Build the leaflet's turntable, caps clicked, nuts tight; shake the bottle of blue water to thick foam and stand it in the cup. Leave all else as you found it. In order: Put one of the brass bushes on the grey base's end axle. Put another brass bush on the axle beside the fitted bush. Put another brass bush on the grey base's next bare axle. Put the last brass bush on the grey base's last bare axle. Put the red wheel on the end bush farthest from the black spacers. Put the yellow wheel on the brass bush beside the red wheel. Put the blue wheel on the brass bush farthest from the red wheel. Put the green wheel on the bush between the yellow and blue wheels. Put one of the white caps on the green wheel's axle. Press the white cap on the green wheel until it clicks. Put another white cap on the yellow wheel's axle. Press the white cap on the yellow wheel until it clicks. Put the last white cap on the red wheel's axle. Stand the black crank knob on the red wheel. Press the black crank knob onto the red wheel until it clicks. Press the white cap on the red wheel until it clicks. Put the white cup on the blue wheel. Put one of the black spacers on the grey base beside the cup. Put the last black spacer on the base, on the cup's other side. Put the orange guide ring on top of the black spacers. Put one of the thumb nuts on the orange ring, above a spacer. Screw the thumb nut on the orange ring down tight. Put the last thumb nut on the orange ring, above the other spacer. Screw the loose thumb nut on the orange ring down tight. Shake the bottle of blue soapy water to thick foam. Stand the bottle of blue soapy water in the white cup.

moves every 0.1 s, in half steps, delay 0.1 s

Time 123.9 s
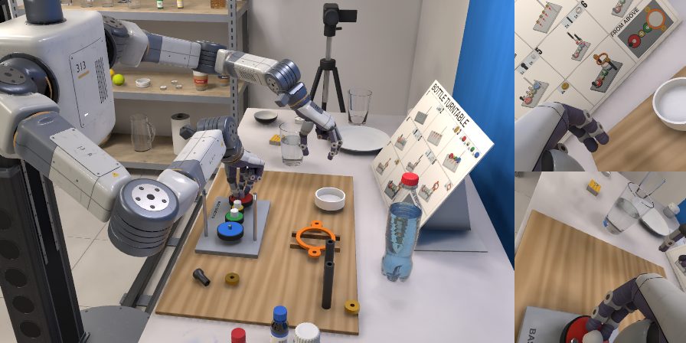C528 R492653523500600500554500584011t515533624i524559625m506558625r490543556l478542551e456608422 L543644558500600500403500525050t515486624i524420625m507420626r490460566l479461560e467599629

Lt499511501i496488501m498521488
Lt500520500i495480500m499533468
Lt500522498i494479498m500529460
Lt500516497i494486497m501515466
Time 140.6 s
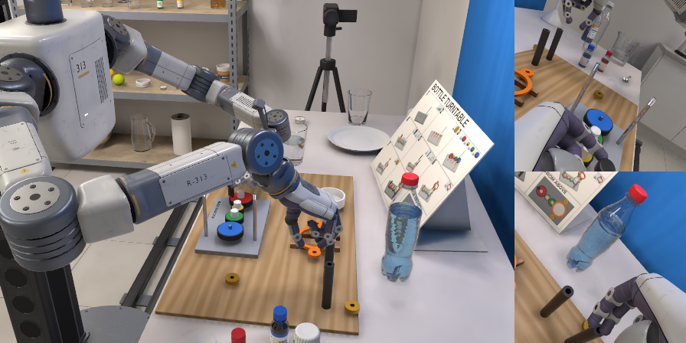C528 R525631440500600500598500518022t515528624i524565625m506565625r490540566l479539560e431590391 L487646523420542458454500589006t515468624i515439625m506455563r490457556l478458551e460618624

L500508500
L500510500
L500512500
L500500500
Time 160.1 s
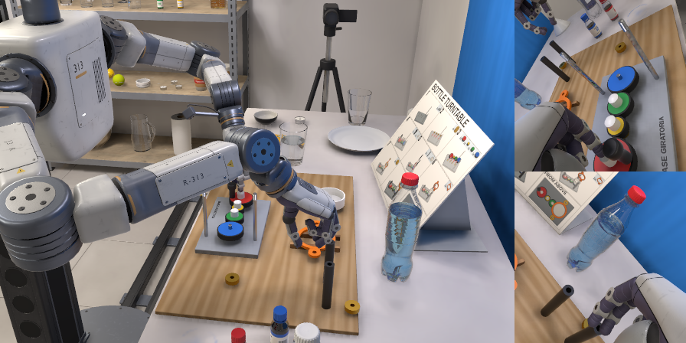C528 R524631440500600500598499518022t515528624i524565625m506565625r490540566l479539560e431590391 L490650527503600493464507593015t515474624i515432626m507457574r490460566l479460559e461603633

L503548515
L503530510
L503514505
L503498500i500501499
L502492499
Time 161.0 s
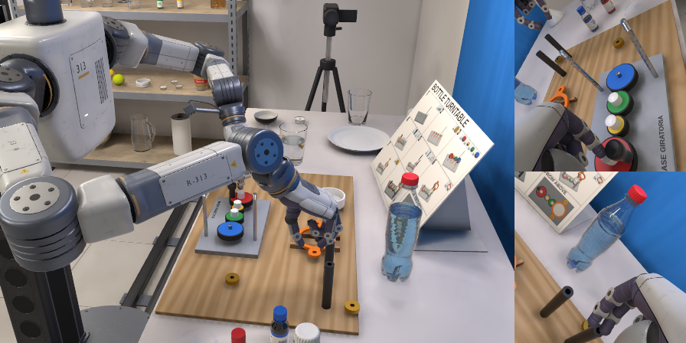C528 R525631440500600500598500518022t515528624i524565625m506565625r490540566l479539560e431590391 L490648527500600500463500593014t515474624i515433625m507457574r490460566l479460559e464602631

hold
hold
L500492500
L500484500
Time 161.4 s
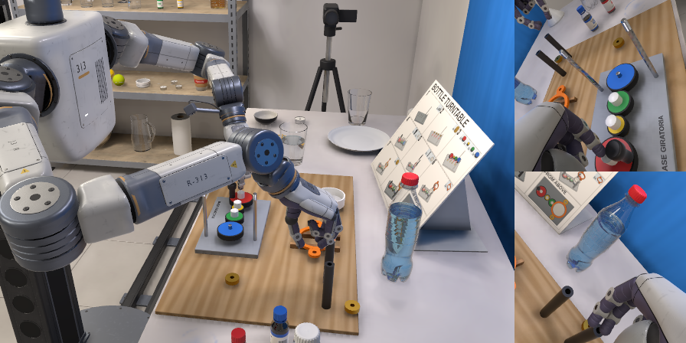C528 R525631440500600500598500518022t515528624i524565625m506565625r490540566l479539560e431590391 L490648527500600500463500593015t515474624i515432625m507457574r490460566l479460559e464602631

L500474500
L499472498
L491478491
L484488484
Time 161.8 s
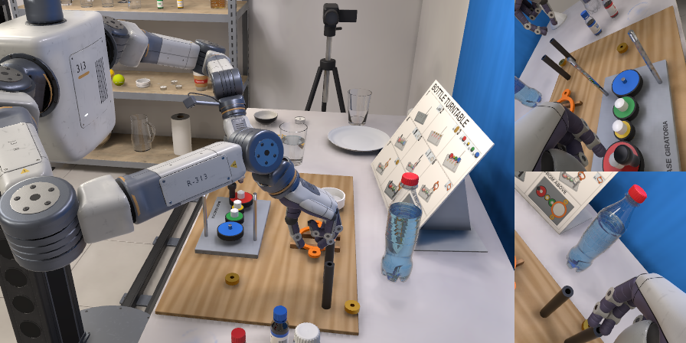C528 R525631440500600500598500518022t515528624i524565625m506565625r490540566l479539560e431590391 L490643527500600500463500593015t515474624i515432625m507457574r490460566l479460559e465600631

L483498480
L484508482
L488528486
L495540496
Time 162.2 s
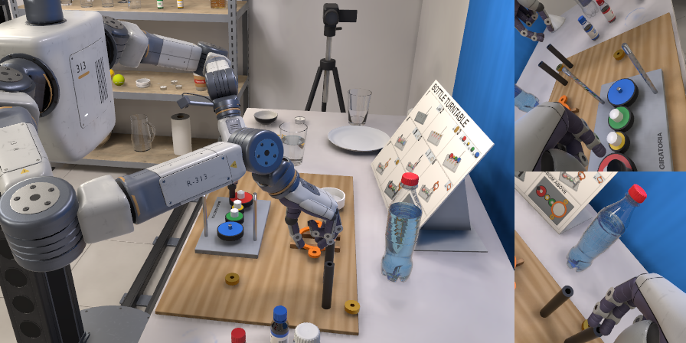C528 R525631440500600500598500518022t515528624i524565625m506565625r490540566l479539560e431590391 L486643523500600500463500593015t515474624i515432625m507457574r490460566l479460559e467601628

L498532501
L500512500
hold
hold
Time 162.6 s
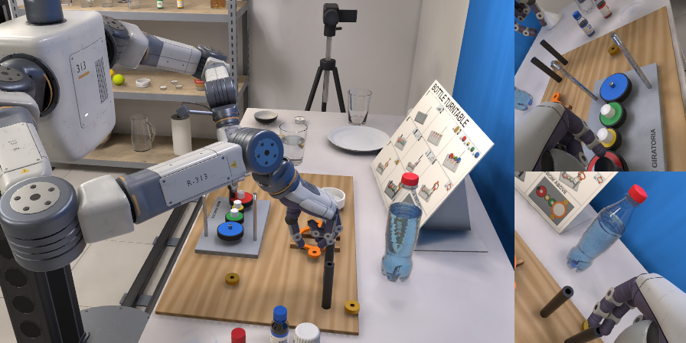C528 R525631440500600500598500518022t515528624i524565625m506565625r490540566l479539560e431590391 L486648523500600500463500593015t515474624i515432625m507457574r490460566l479460559e466604628

hold
Lt500495500i500505500
hold
Li501506500
Lt500496500i501506500
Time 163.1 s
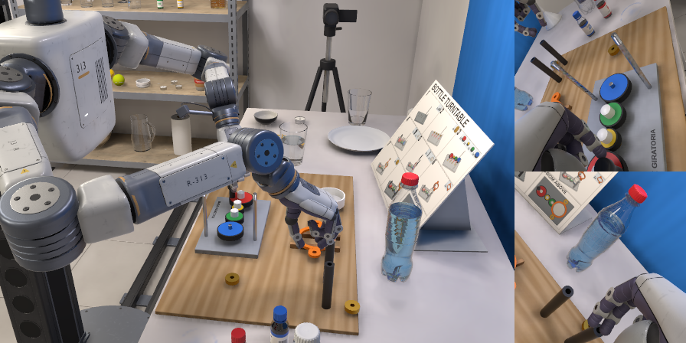C528 R525631440500600500598500518022t515528624i524565625m506565625r490540566l479539560e431590391 L486648523500600500463500593010t515471624i515435626m507457574r490460566l479460559e466604628

Lt500499500i500501500
Lt500497499i500504499
Lt501492497i501508497m500500497r500500497l500500498
Lt501490497i502510497
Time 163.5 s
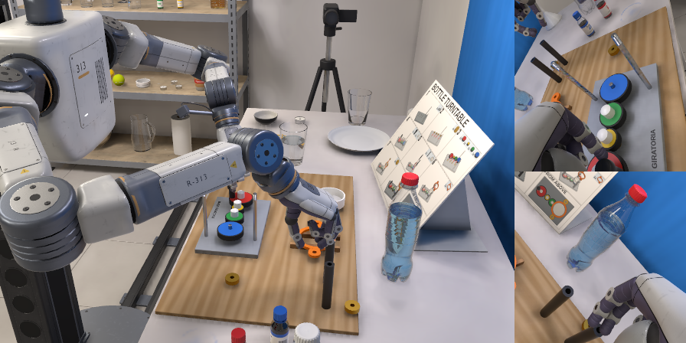C528 R525631440500600500598500518022t515528624i524565625m506565625r490540566l479539560e431590391 L486648523500600500463500593008t515470625i515437626m507457574r490460566l479460559e466604627

Lt501489497i502511497m500500497r500500497l501500497
L500496500m500500497r500500497
Lm500500497l501500498
Lm500500497r500500497l500500498
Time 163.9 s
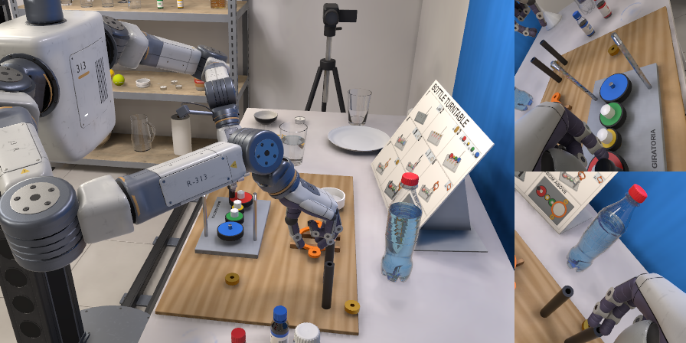C528 R525631440500600500598500518022t515528624i524565625m506565625r490540566l479539560e431590391 L486648523500600500463500593006t515469624i516438626m507456571r490460562l479460556e466604627

Lt501489497i501511496m500500497r500500497l500500498
Lm500500497l500500498
Lm500500497r500499497l500499498
R501498504t500493500i500507500m500507500 Lt501492498i501508498r500499498l500500499
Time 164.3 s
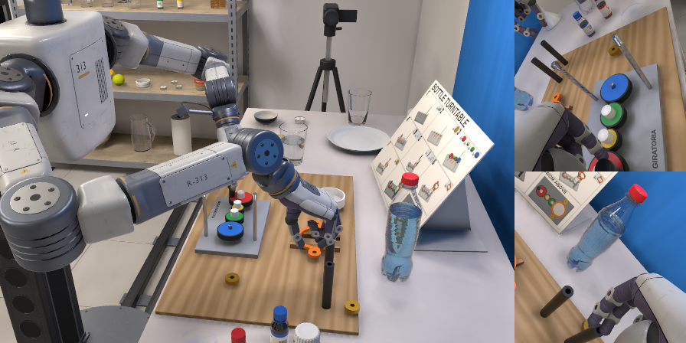C528 R525631440500600500598500518022t515528624i524565625m506565625r490540566l479539560e431590391 L486648523500600500463500593006t515469624i516439625m507456567r490460559l479460554e466604627

R506494523t500481500i500519500m500519500 Lt501497499i501503499m500500501r500500501
R511490546t500471500i500529500m500530500 L500500500t500501500i500499500l500500501
R519500575t500475500i500524500m500525500 Lt500503500i500497500l500500501
R525514600 L501496502t500504500i500496500
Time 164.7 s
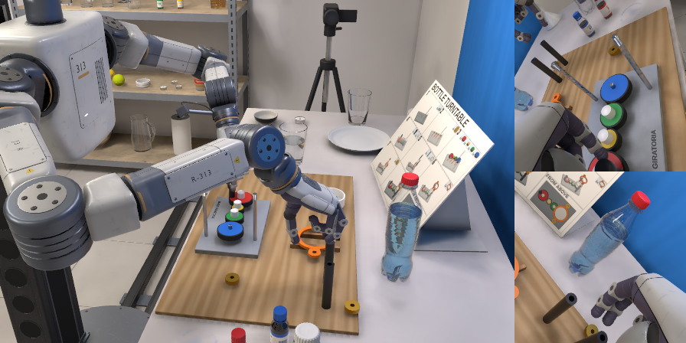C528 R526630444500600500598500518056t514512624i524583626m506582625r490540566l479539560e434590393 L486648523500600500463500593008t515470624i516437626m507456566r490460559l479460553e466604627

R530528618 L501476504e505480504
R531532627 L504454509500498500500i500497500m500500502r500500502l500500502
R532534632e573520583 L511440529500488500500r500500503l501501503
R531536630e571518589 L521440557500478500500i499499500r500500504l501502503
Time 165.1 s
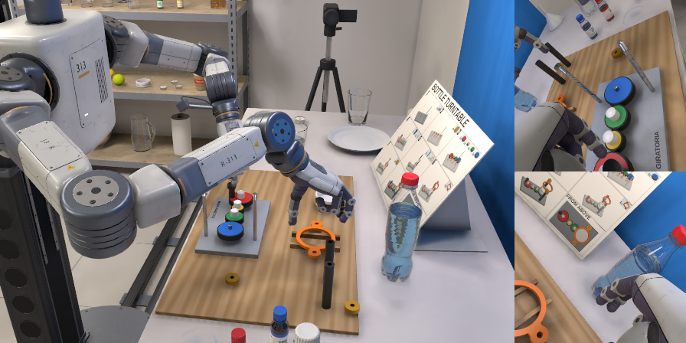C528 R532635467500600500598500518085t514497624i524596626m506597625r490540566l479539560e448594405 L486643524500600500463500593013t515473624i516434625m507456567r490460560l478460554e467601628

R532534632e567518597 L533452587500462500500m500500502r500499503l501501503
R532534632e559520603 L541468606500452500500r500500503l500500502
R531532627e551516606 L545482615500446500500m499500502
R530532621500502500500e542512608 L546488617500444500500m499500502r500500502l500500501
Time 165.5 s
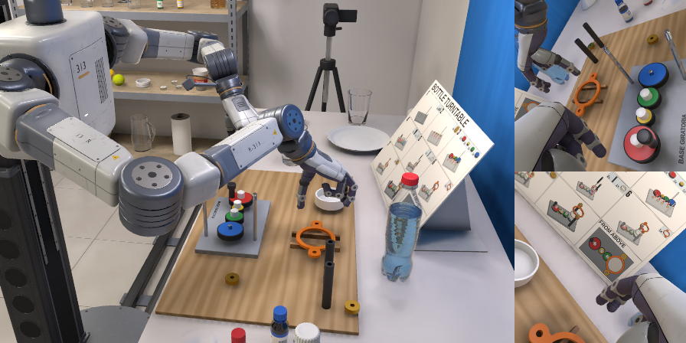C528 R539642493500600500598500518085t514497624i524596626m506597625r490540566l479539560e461598424 L492633539500600500442500581014t515474624i515432626m507456570r491460564l479461558e458593639

R528530608 L545488612500446500500m500500502l500500501
R523526594 L541488603500452500500m500500502
R518524578 L536492592501458502500m500500502
R515524563 L531494578500462500500m500500502
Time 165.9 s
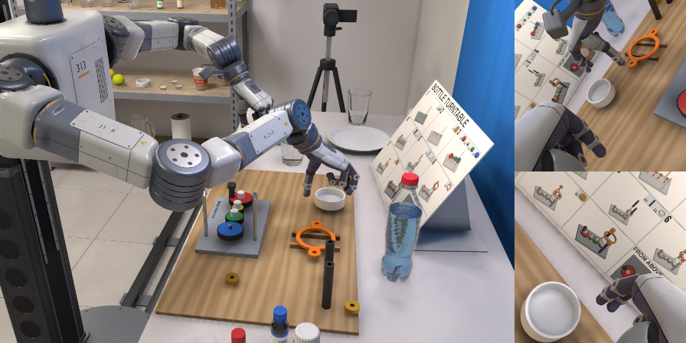C528 R544648516499600500599501517085t514497624i524596626m506597625r490540566l479539560e469600446 L501631562500600499416500554014t515474624i515432626m506457572r491460566l479461559e444585650

R511524544 L526496565502468499500m500500502
R508522531 L523500557502474499500
R503512515 L517506542500482500500
L511510529500490500500
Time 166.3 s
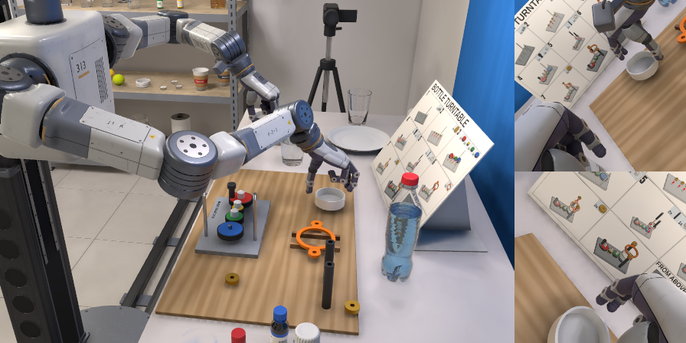C528 R547653526499600500599501517085t514497624i524596626m506597625r490540566l479539560e470602457 L507630577500600500406500533014t515474624i515432626m506457574r491460566l479461559e436581654

R502500499 L506508515
hold
hold
hold
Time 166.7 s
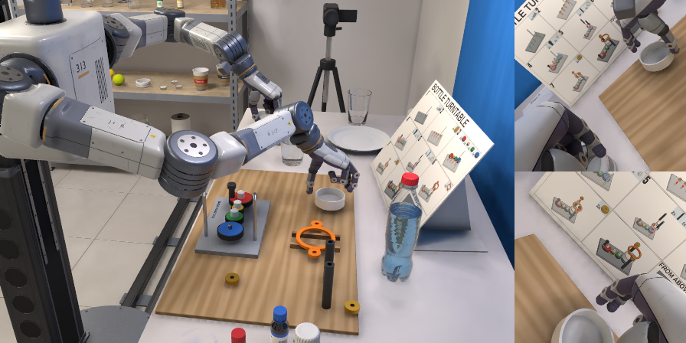C528 R547653527499600500599500517085t514497624i524596626m506597625r490540566l479539560e470602458 L508631581500600500404500529014t515474624i515432626m506457574r491460566l479461559e435581655

hold
R503500500
R504502499
R503506500
R500510500
R500512500
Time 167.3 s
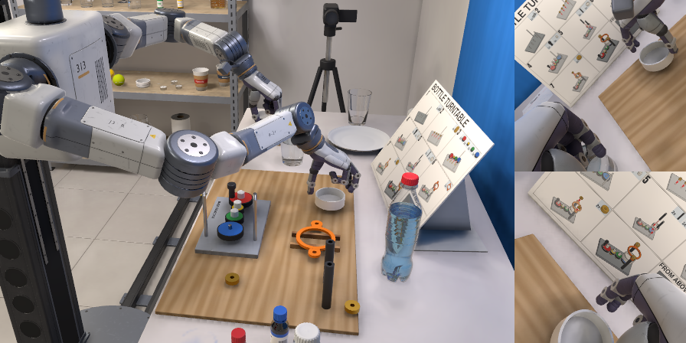C528 R547654527499600500599500517085t514497624i524596626m506597625r490540566l479539560e470602458 L508631581500600500404500529014t515474624i515432626m506457574r491460566l479461559e435581655

R500510500
R500510500
R500512500
R500512500
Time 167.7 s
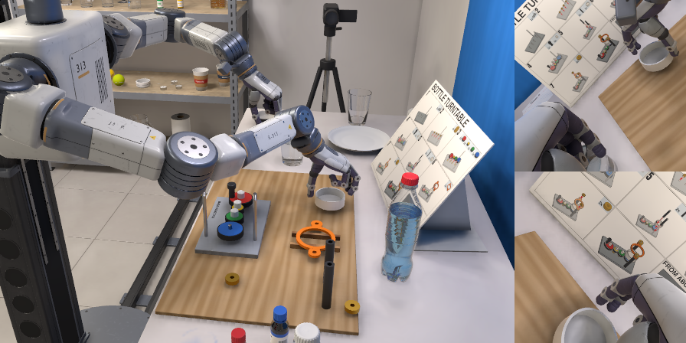C528 R547656527500600500599500517085t514497624i524596626m506597625r490540566l479539560e469603459 L508631581500600500404500529014t515474624i515432626m506457574r491460566l479461559e435581655

R500510500
R500510500
R498508501
hold
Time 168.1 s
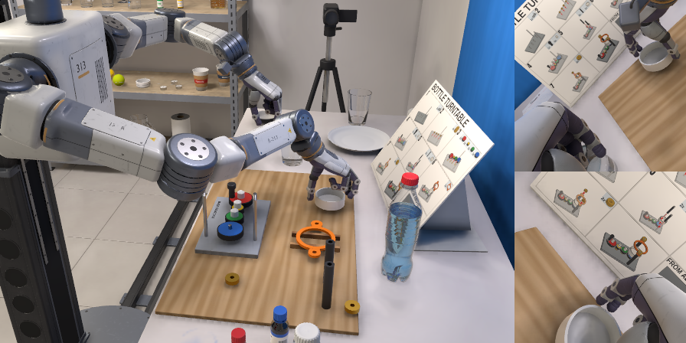C528 R547658527499600500599501517085t514497624i524596626m506597625r490540566l479539560e469604459 L508631581500600500404500529014t515474624i515432626m506457574r491460566l479461559e435581655

R500500500
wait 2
Rt501506500i500496500m500495500
hold
Rt500506500i500496500m500495500
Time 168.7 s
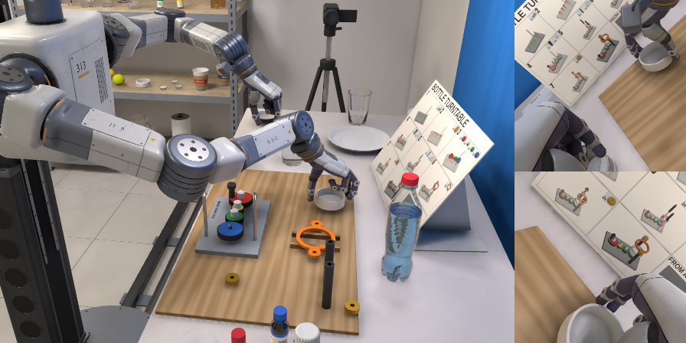C528 R547659527500600500599500517080t515500624i524594626m506595625r490540566l479539560e469605459 L508631581500600500404500529014t515474624i515432626m506457574r491460566l479461559e435581655

Rt500506500i500496500m500495500
Rt500506500i500496500m500495500
Rt500506500i500496500m500495500
Rt500502500i499500500m500499500
Rt500507500i500498500m500497500r500500499l500500499
Rt500513500i500495500m500495500r500500497l501500497
Rt500516500i500493501m500493500
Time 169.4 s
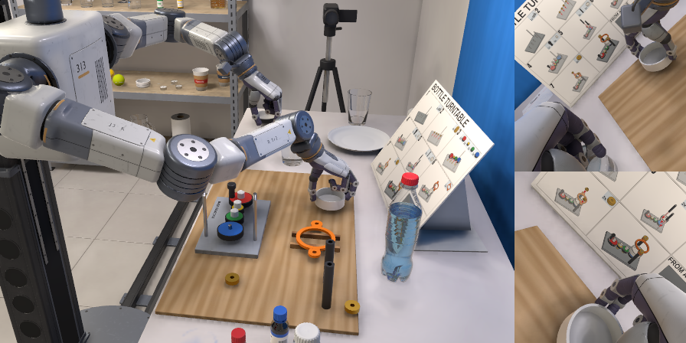C528 R547659527500600500599500517070t515505624i523590625m506590625r490540566l479539559e469604459 L508631581500600500404500529014t515474624i515432626m506457574r491460566l479461559e435581655

R497488500500502500500r500500497l501501497
R492464496t501516499i499492500m500491499r500500497l501500497e506482484
R474444484499512498500i499491500r500500497l500500498e505476462
R448438465500528500500r500500497l500500498
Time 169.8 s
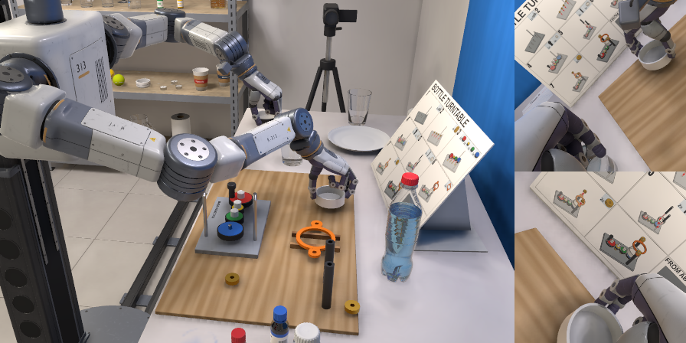C528 R547656527500600500599500516068t515507624i524590626m506590625r490540562l479540556e469603458 L508631581500600500404500529014t515474624i515432626m506457574r491460566l479461559e435581655

R422436452500542500500
R407436441501550502500r500501497l500501498
R399438437501552502500
R395438435500554503500e491490453
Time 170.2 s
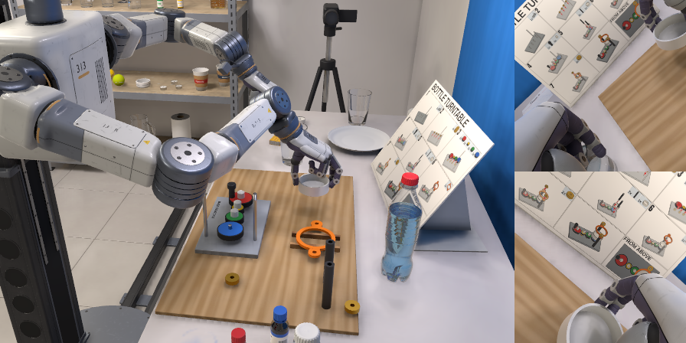C528 R533643518501600501600499491068t515507624i524589626m506589625r491540559l479540553e469601446 L508631581500600500404500529014t515474624i515432626m506457574r491460566l479461559e435581655

R396438436500554503500r499501498l500501499e500460458
R395438435500556503500e506428457
R394438433500556503500e507408458
R395440435498554504500r500502499l500501499e506378464
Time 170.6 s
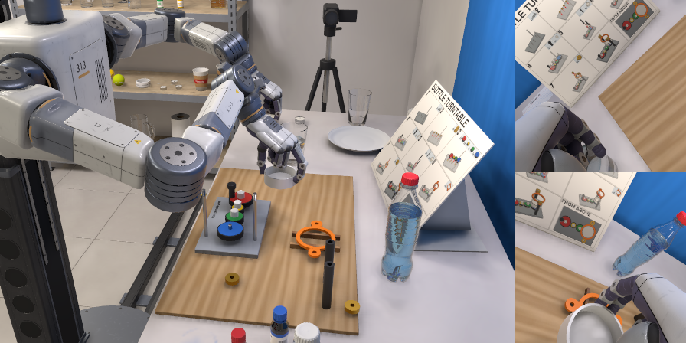C528 R512630505501600502589500455068t515507624i524589626m506589625r490541557l478541552e468594436 L508631581500600500404500529014t515474624i515432626m506457574r491460566l479461559e435580655

R399464437498552504500e500374466
R406500440498550504500e493406473 Le500500500
R428542453500536503500e492448486
R461572473500518503500e498466501
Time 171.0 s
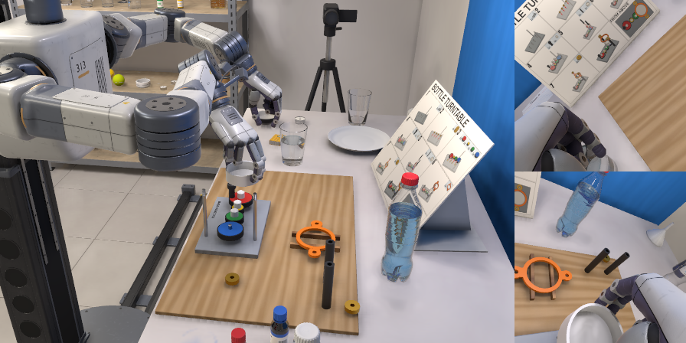C528 R491623492501600501567500426068t515507624i524589626m506589625r490543556l478542551e467573428 L508631581500600500404500529014t515474624i515432626m506457574r491460566l479461559e435581655

R486582490500506503500e505470514
R497578500e509474523
R500560500e508484521
R500546500e507500520
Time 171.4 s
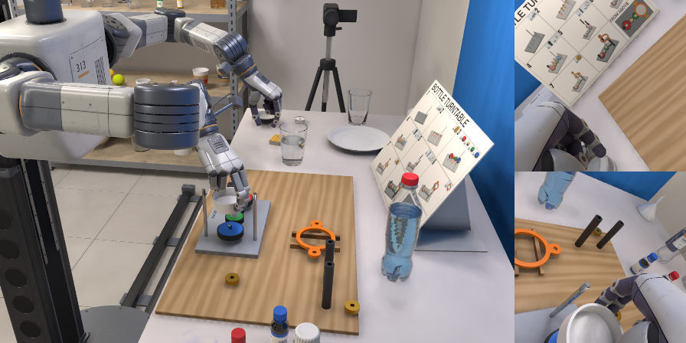C528 R486638489500600501561501421068t515507624i524589626m506589625r490543556l478542551e468566430 L508631581500600500404500529014t515474624i515432626m506457574r491460566l479461559e435581655

R499528498e503512508
R500512500e502508506
hold
L498500501500498500500
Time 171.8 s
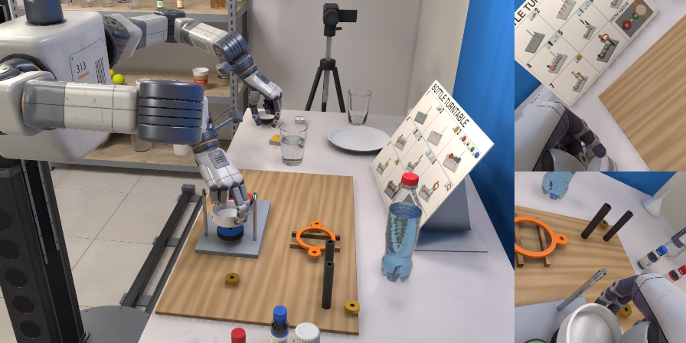C528 R486645489500600501561501421068t515507624i524589626m506589625r490543556l478542551e469567432 L508631581500600500404500529014t515474624i515432626m506457574r491460566l479461559e435581655

hold
hold
hold
R500502500
R500504500
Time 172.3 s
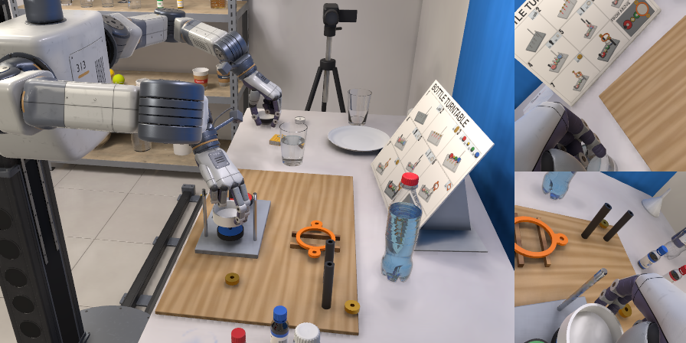C528 R486645489500600501561501421068t515507624i524589626m506589625r490543556l478542551e469567432 L508631581500600500404500528014t515474624i515432626m506457574r491460566l479461559e435581655

R500506500
R500508500
R500510500
R500510500
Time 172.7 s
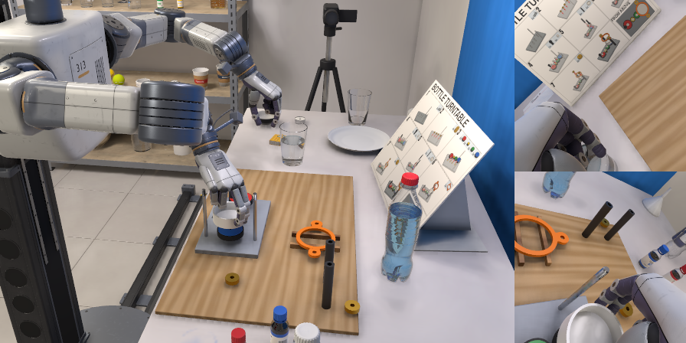C528 R486646489500600501561501421068t515507624i524589626m506589625r490543556l478542551e469568432 L508631581500600500404500528014t515474624i515432626m506457574r491460566l479461559e435581655

R500508500
R500508500
R500510500
R500510500
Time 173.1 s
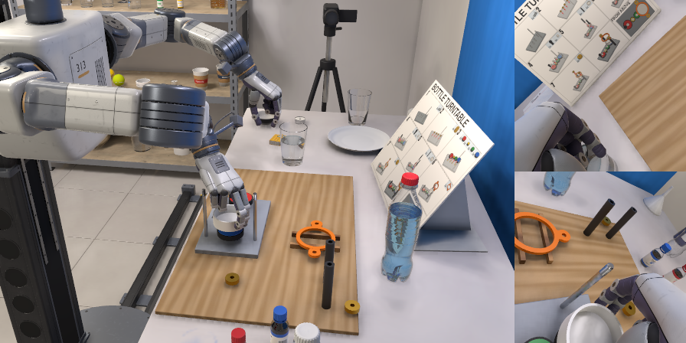C528 R486648489500600501561501421068t515507624i524589626m506589625r490543556l478542551e469569433 L508631581500600500404500528014t515474624i515432626m506457574r491460566l479461559e435581655

R500506500
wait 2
Rt500508500i500496500m500496500
R500500500t500500501i500499500m500499500
R500498500t500498500i500502500m500502500
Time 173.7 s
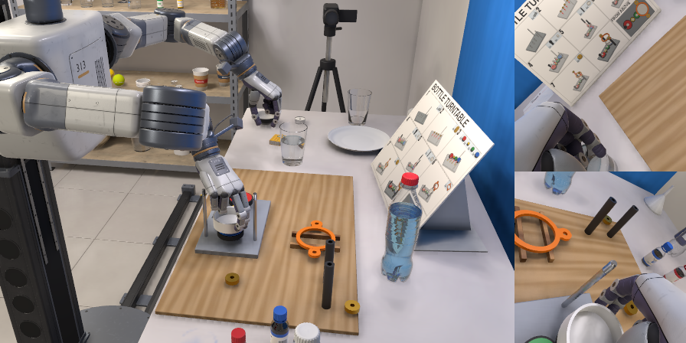C528 R486649489500600501561501421068t515506624i524589626m506589625r490543556l478542551e469570433 L508631581500600500404500529014t515474624i515432626m506457574r491460566l479461559e435581655

R500494500t500496500i500505500m500504500
R502474499t500494500i500507500m500506500r500499502l500499501
R508450494500498500500i500504500m500504500r500497503l501497503
R529438479500488500500t500497500i499500500m500501500r500499505l500499504 L500500500
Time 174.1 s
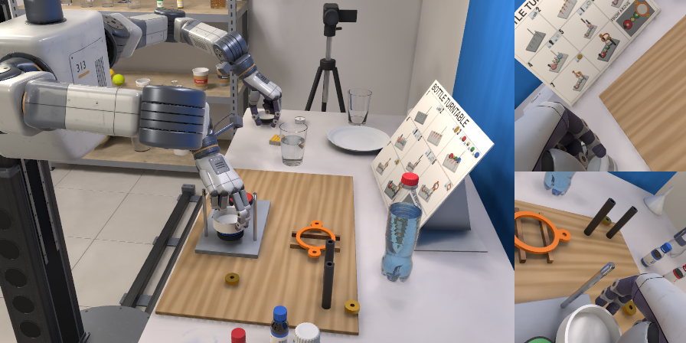C528 R486647489500600501561501421077t515502624i524594626m506593625r490543556l478542551e469569432 L508631581500600500404500529014t515474624i515432626m506457574r491460566l479461559e435581655

R552438463500476500500i500498500r500499503l500499503e469444449
R580450443500460500500r500501505l500501504e455450429
R596466432499450498500r500499505l501499504e445466416
R605478423499444498500r500499505l501499504e442484418
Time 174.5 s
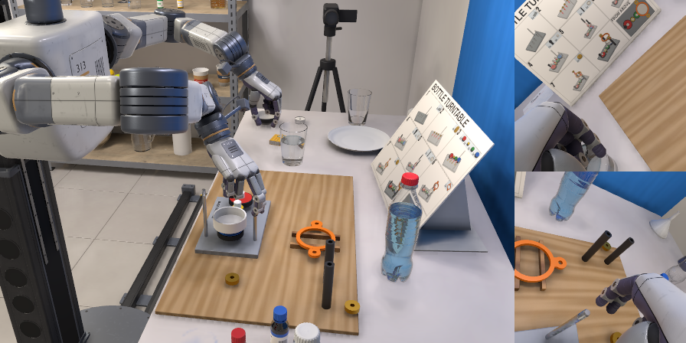C528 R496636482499600501573501431081t515499624i524594626m506594625r490541561l478540555e463559423 L508631581500600500404500529014t515474624i515432626m506457574r491460566l479461559e435581655

R608482424499442498500e446492431
R603484427499446498500e452498443
R595488433502450499500e462504456
R586494439502454499500
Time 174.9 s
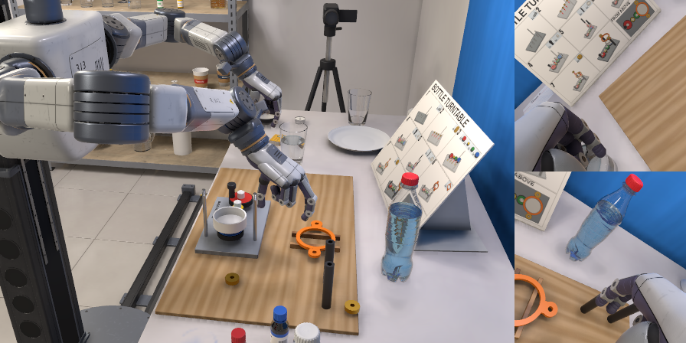C528 R517631467499600500593501464081t515499624i524594626m506594625r490540566l479539559e453557408 L508631581500600500404500528014t515474624i515432626m506457574r491460566l479461559e435581655

R577502446500460497500
R560516457499470498500
R546528468500480500500
R529534482
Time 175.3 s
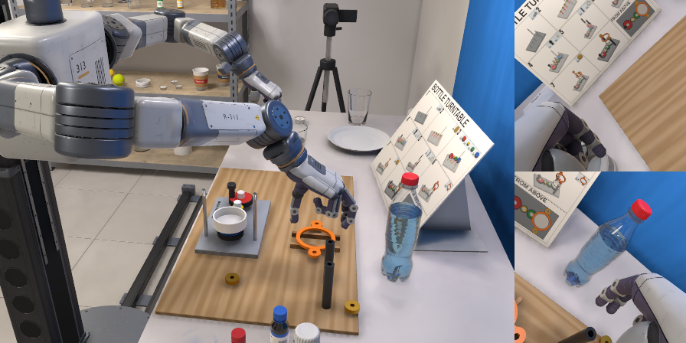C528 R533632456500600500600500492081t515499624i524594626m506594625r490540566l479539559e449559404 L508631581500600500404500528014t515474624i515432626m506457574r491460566l479461559e435581655

R514532492
R503520498
hold
hold
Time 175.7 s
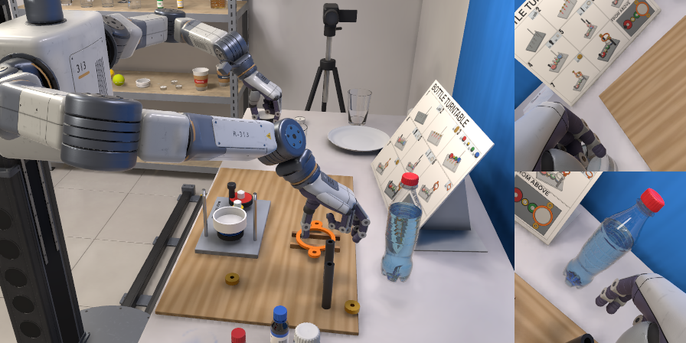C528 R537637454499600500600501496081t515499624i524594626m506594625r490540566l479539559e450563404 L508631581500600500404500529014t515474624i515432626m506457574r491460566l479461559e435581655

hold
Rt500511500i500489500m500488500
hold
Rt500511500i500490500m500488500
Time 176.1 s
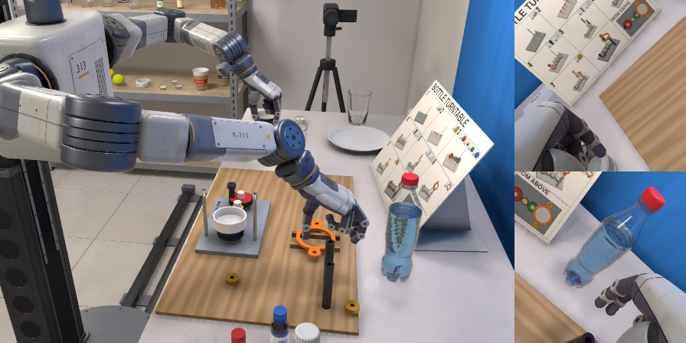C528 R536637453500600500600500496070t515504625i524588626m506588625r490540566l479539559e450563404 L508631581500600500404500529014t515474624i515432626m506457574r491460566l479461559e435581655

Rt500510500i500489500m500488500
Rt500510500i500488500m500488500
Rt500510500i500488500m500489500
Rt500510500i500494500m501495500
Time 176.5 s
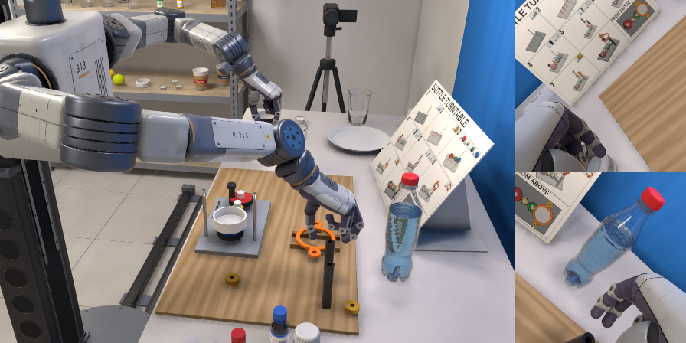C528 R536637453500600500600500496042t515517625i524574626m506573625r490540566l479539559e450563404 L508631581500600500404500529014t515474624i515432626m506457574r491460566l479461559e435581655

Rt500501499i500497499
Rt501506499i499495499m500495499r500500498l500500499
Rt500501500i500498500m500499500r500501500l500500501
Rt500507499i500496500m500497499r500500499l500500499
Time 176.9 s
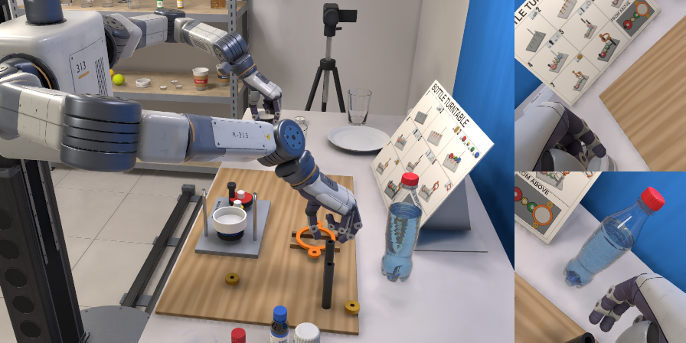C528 R536637453500600500600500496030t515523624i523568625m506568625r490540565l479539559e450563404 L508631581500600500404500529014t515474624i515432626m506457574r491460566l479461559e435581655

Rt500501500i500502500m500502500r500500501l500500501
hold
Rt500498501
hold
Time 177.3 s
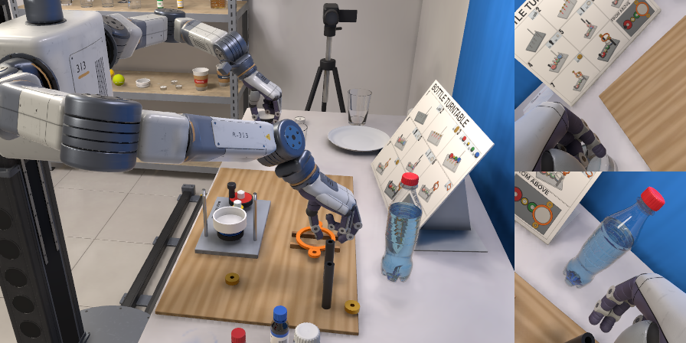C528 R536637453500600500600500496029t515525624i523569625m506569625r490540566l478539560e450563404 L508631581500600500404500529014t515474624i515432626m506457574r491460566l479461559e435581655

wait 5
R500502500
R500506500
R500510500
R500510500e501498502
R500510500
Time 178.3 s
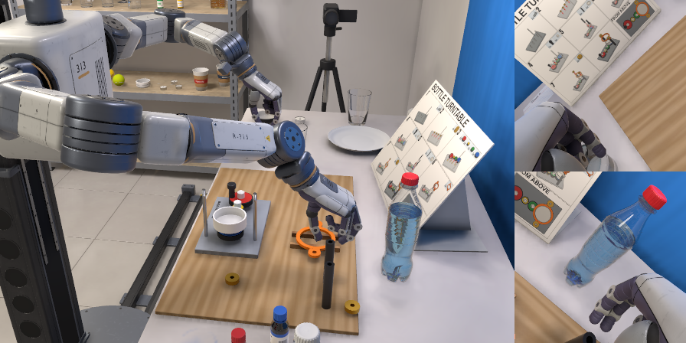C528 R536638453500600500600500496030t515525625i523569625m506569625r490540566l478539560e450564404 L508631581500600500404500529014t515474624i515432626m506457574r491460566l479461559e435581655

R501510502
R501510502
R501510502
R498510501
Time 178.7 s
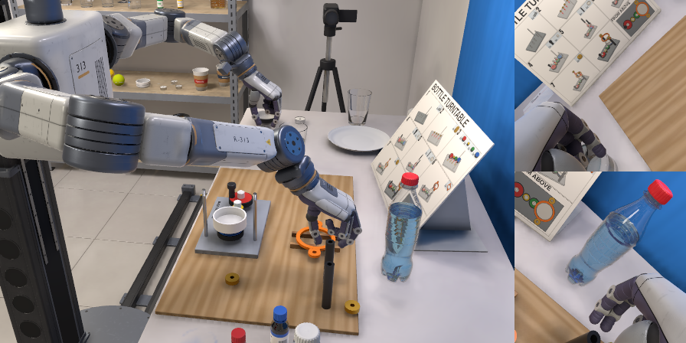C528 R537640454500600500600500495030t515525625i523569625m506569625r490540566l478539560e451564405 L508631581500600500404500529014t515474624i515432626m506457574r491460566l479461559e435581655

R498510501
R500510500
R500510500
R500508500
